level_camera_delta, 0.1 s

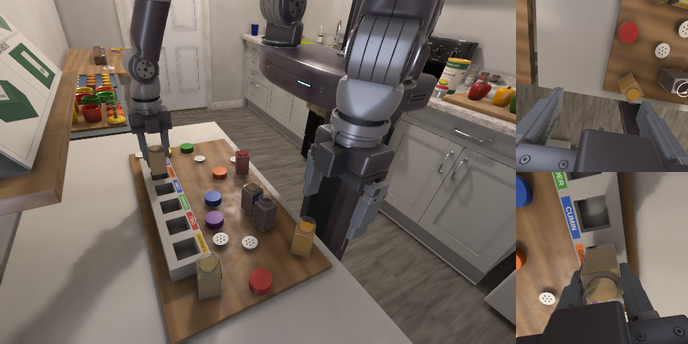R -253 366 595, 0 100 -1, -88 -1 -47, 43. L 136 261 294, 0 100 0, -47 0 88, 94. Base. Camera 495, 4 57 82, 100 -7 0

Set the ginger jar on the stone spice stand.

R499506502500500500492 L500500500 B500500500
